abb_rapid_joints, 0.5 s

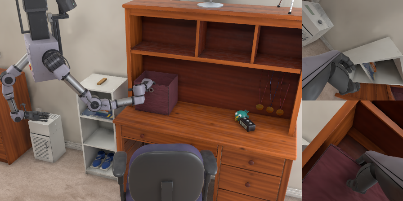R joints 29 13 62 -96 53 103, 673 -164 949, 46 46 -76, 54 54 65, 8, tips 14 29 124, 21 56 123, 5 48 124, -11 52 120, -35 81 110. L joints -59 -5 65 -1 65 112, -20 227 703, 86 -50 -1, -43 -75 51, 37, tips 15 -21 125, 23 -73 126, 5 -73 126, -13 -73 121, -34 -73 109. Torso joints 441. Base. Camera -224 -2149 1930, 38 81 -44, 90 -43 -1
T_ROB_R: MoveAbsJ [29.4,13.0,62.4,-96.1,52.8,102.8], vmax, fine, tool0;
T_ROB_R: g_MoveTo 7.5;
T_ROB_R: Set_thumb [14.4,29.5,123.8];
T_ROB_R: Set_index [21.3,56.4,123.1];
T_ROB_R: Set_middle [5.0,47.6,124.3];
T_ROB_R: Set_ring [-11.2,51.9,119.8];
T_ROB_R: Set_little [-35.1,80.7,109.6];
T_ROB_L: MoveAbsJ [-58.8,-5.2,65.3,-0.7,65.0,112.3], vmax, fine, tool0;
T_ROB_L: g_MoveTo 36.9;
T_ROB_L: Set_thumb [14.8,-20.9,124.7];
T_ROB_L: Set_index [22.8,-72.7,125.5];
T_ROB_L: Set_middle [5.0,-72.9,125.6];
T_ROB_L: Set_ring [-13.1,-72.6,121.2];
T_ROB_L: Set_little [-33.5,-73.0,109.3];
Set_torso [440.7];
Set_base [0.0,0.0,0.0];

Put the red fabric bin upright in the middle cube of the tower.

T_ROB_R: MoveAbsJ [29.5,12.7,62.0,-94.7,52.5,101.3], vmax, fine, tool0;
T_ROB_R: g_MoveTo 0.0;
T_ROB_R: Set_thumb [18.9,62.2,110.5];
T_ROB_R: Set_index [20.3,47.9,120.5];
T_ROB_R: Set_middle [5.0,39.3,120.0];
T_ROB_R: Set_ring [-11.2,50.5,119.8];
T_ROB_R: Set_little [-35.0,81.0,109.6];
T_ROB_L: MoveAbsJ [-58.7,-5.2,65.3,-0.7,64.9,112.3], vmax, fine, tool0;
T_ROB_L: g_MoveTo 36.6;
T_ROB_L: Set_thumb [15.1,-20.8,124.3];
T_ROB_L: Set_index [23.0,-73.1,124.8];
T_ROB_L: Set_middle [5.0,-73.2,124.9];
T_ROB_L: Set_ring [-13.3,-73.4,121.2];
T_ROB_L: Set_little [-33.7,-72.8,109.3];
